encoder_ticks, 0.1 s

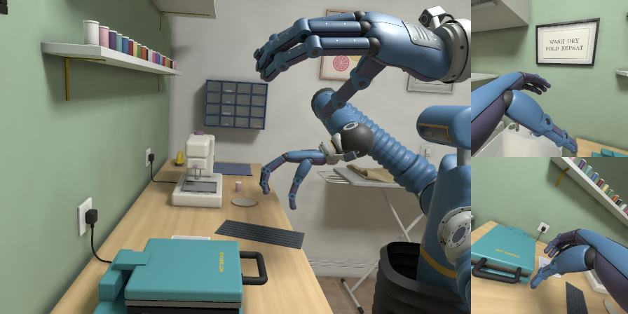R joints 134 1 -89 112 -117 86 -63, 520 324 245, 33 28 -90, 93 3 36, 61, tips 15 3 143, 23 79 142, 6 79 142, -10 80 137. L joints 36 78 48 113 63 -92 64, 436 722 511, 82 -18 -54, -45 -78 -43, 116, tips 15 27 139, 23 -111 142, 6 -111 142, -11 -111 137. Torso joints 223. Camera 368 1157 508, 31 -93 -20, -94 -33 6
3571,2061,1037,3320,716,3024,1331,61,15,3,143,23,79,142,6,79,142,-10,80,137,2458,2938,2600,3331,2764,997,2780,116,15,27,139,23,-111,142,6,-111,142,-11,-111,137,223

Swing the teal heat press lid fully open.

3570,1999,998,3304,671,3000,1287,61,15,3,144,23,80,142,6,80,142,-10,79,137,2458,2938,2600,3331,2764,997,2780,116,15,27,139,23,-111,142,6,-111,142,-11,-111,137,223
